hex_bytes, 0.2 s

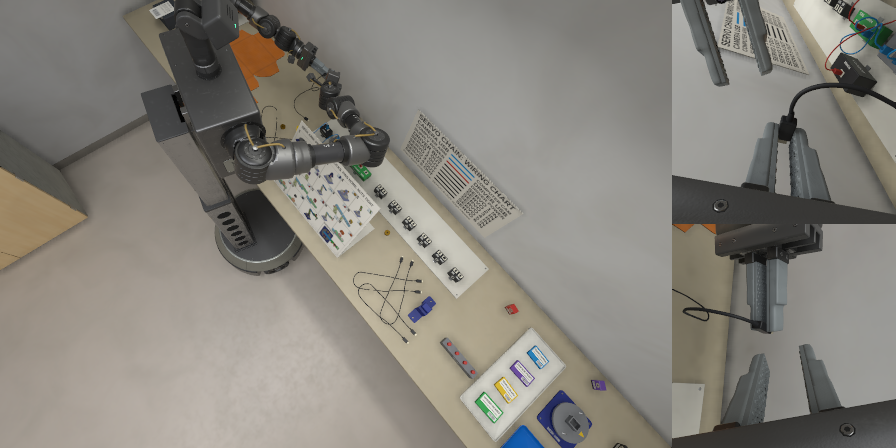R 49 1158 1041, 5 46 89, 30 -86 43, 28. L 28 1198 1101, 82 31 -49, -31 95 7, 12. Base. Camera 2284, 6 94 32, 100 -6 0

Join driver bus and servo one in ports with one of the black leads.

8037FF82C800800800BDB7CF7CC80F888750680FFF800800800
